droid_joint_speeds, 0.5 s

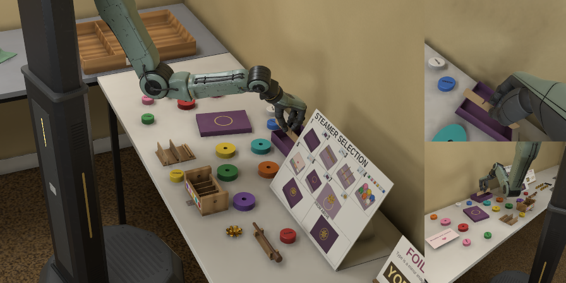R joints 49 18 86 23 -73 -37, 538 -388 97, 3 0 -100, 97 -22 3, 0, tips 20 46 148, 31 64 150, 8 64 150, -13 52 67. Torso joints 736. Base. Camera -875 -1869 1390, 49 67 -55, 80 -59 0

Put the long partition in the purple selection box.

[-0.04, 0.18, -0.33, 0.02, 0.16, -0.04, 1.00, 0.000, 0.000, 0.000, 0.000, 0.000, 0.000, 0.000, 0.000, 0.000, 0.000, 0.000, 0.000, 0.000, 0.000, 0.000, 0.000]
